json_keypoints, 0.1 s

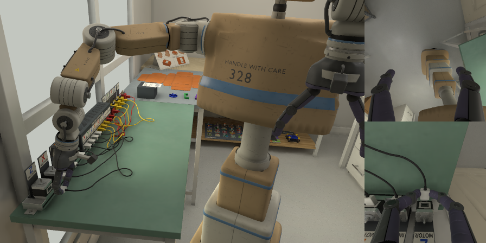R 454 -461 56, 9 -18 -98, 93 38 1, 14, tips 0 -16 146, 0 14 146. L 377 161 363, 0 0 -100, 0 -100 0, 126, tips 0 75 146, 0 -74 147. Base. Camera 880 119 583, -82 -39 -42, -45 89 5
{"right": {"points": [443.9, -439.8, 173.4, 438.6, -467.7, 55.6, 469.9, -455.0, 56.0], "thumb": [0.0, -15.9, 145.7], "index": [0.0, 14.4, 145.7]}, "left": {"points": [377.2, 161.1, 482.8, 377.0, 88.2, 362.7, 376.9, 234.3, 362.9], "thumb": [0.0, 74.6, 146.0], "index": [0.0, -74.0, 146.6]}, "base": [0.0, 0.0, 0.000]}

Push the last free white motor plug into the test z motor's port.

{"right": {"points": [447.0, -449.4, 173.2, 449.2, -475.1, 55.6, 467.7, -467.4, 56.0], "thumb": [0.0, 1.1, 138.1], "index": [0.0, -12.5, 131.6]}, "left": {"points": [377.1, 161.1, 482.8, 376.9, 88.2, 362.7, 376.9, 234.3, 363.0]}}
